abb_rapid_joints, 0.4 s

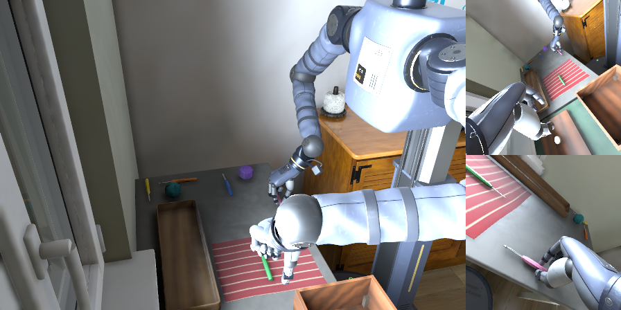R joints 5 50 -81 114 -27 -65 98, 260 -189 15, 0 0 -100, 100 -5 0, 2, tips 15 32 124, 16 55 126, 6 44 72, -10 40 65, -21 39 58. L joints 67 72 -79 93 119 -69 -80, 456 338 284, 0 0 -100, 2 100 0, 28, tips 15 -17 124, 15 -76 125, 6 -44 75, -10 -40 66, -21 -39 60. Torso joints 801. Base. Camera 662 846 842, -19 -84 -50, -97 23 -1
T_ROB_R: MoveAbsJ [5.3,50.2,-80.6,114.1,-27.0,-65.4,98.3], vmax, fine, tool0;
T_ROB_R: g_MoveTo 2.4;
T_ROB_R: Set_thumb [15.1,32.2,124.2];
T_ROB_R: Set_index [16.1,55.4,125.7];
T_ROB_R: Set_middle [6.3,43.7,72.4];
T_ROB_R: Set_ring [-9.9,40.1,64.7];
T_ROB_R: Set_little [-21.0,39.1,58.2];
T_ROB_L: MoveAbsJ [66.9,72.3,-78.9,93.4,119.5,-69.5,-80.4], vmax, fine, tool0;
T_ROB_L: g_MoveTo 28.0;
T_ROB_L: Set_thumb [15.1,-17.0,124.4];
T_ROB_L: Set_index [14.9,-76.4,125.3];
T_ROB_L: Set_middle [6.1,-43.7,74.6];
T_ROB_L: Set_ring [-9.6,-40.2,66.3];
T_ROB_L: Set_little [-21.4,-39.0,59.5];
Set_torso [801.4];
Set_base [0.0,0.0,0.0];

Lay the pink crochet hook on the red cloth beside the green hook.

T_ROB_R: MoveAbsJ [5.8,50.4,-81.1,114.5,-26.8,-65.7,98.4], vmax, fine, tool0;
T_ROB_R: g_MoveTo 0.0;
T_ROB_R: Set_thumb [16.3,43.5,121.0];
T_ROB_R: Set_index [18.0,43.2,121.2];
T_ROB_R: Set_middle [6.3,43.8,67.2];
T_ROB_R: Set_ring [-9.8,40.0,59.6];
T_ROB_R: Set_little [-20.7,39.1,54.2];
T_ROB_L: g_MoveTo 28.1;
T_ROB_L: Set_thumb [15.2,-16.5,124.7];
T_ROB_L: Set_index [14.8,-76.6,125.3];
T_ROB_L: Set_middle [6.0,-43.7,74.7];
T_ROB_L: Set_ring [-9.7,-39.7,65.7];
T_ROB_L: Set_little [-21.3,-39.0,59.5];
Set_base [0.1,0.0,0.0];
